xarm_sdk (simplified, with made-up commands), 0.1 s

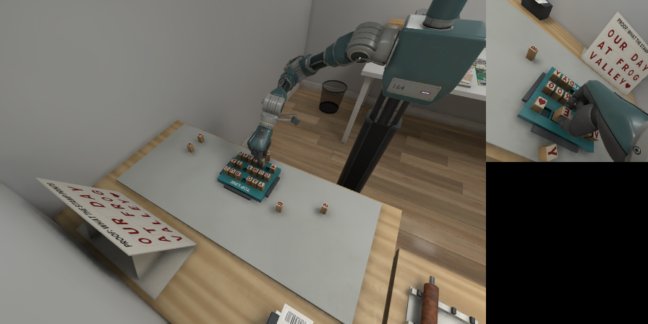R 390 -375 896, 6 2 -100, 100 -2 6, 6, tips 15 32 124, 16 62 125, 7 45 63, -10 42 56, -22 42 51. Base. Camera 947 -89 1572, -56 -38 -74, -52 85 -4
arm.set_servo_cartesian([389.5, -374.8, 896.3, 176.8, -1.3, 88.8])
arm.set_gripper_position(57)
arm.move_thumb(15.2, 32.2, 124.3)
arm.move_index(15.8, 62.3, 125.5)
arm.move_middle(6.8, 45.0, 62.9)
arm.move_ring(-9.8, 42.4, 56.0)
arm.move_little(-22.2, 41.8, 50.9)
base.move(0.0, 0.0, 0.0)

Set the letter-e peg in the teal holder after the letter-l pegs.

arm.set_servo_cartesian([389.2, -374.8, 890.6, 176.4, -1.1, 88.8])
arm.set_gripper_position(0)
arm.move_thumb(16.1, 43.7, 121.2)
arm.move_index(17.1, 51.8, 121.8)
arm.move_ring(-9.9, 42.6, 55.8)
arm.move_little(-21.8, 41.8, 50.8)
base.move(-0.1, -0.2, 0.0)
